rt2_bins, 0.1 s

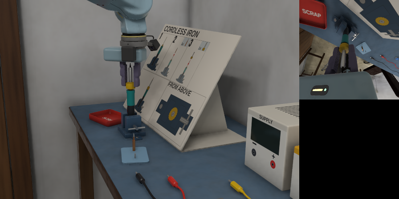R 520 461 141, 1 -1 -100, 78 -62 1, 23. Camera 258 -509 359, 29 92 -26, 95 -30 0

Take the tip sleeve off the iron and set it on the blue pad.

0 129 130 128 127 128 173 255
